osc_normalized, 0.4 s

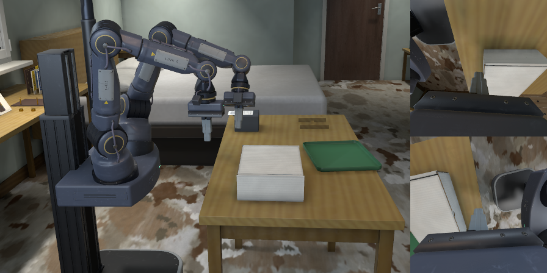R 394 -194 171, 1 0 -100, -99 15 -1, 0. L 490 -2 155, -6 -40 -92, 99 -14 0, 0. Base. Camera 532 -1704 643, -9 95 -30, 100 9 -4

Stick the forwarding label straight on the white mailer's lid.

[-0.002, 0.005, 0.002, 0.000, 0.000, 0.000, 1.00, -0.002, 0.004, -0.002, 0.000, 0.000, 0.000, 1.00, -0.433, 0.132, -0.078]
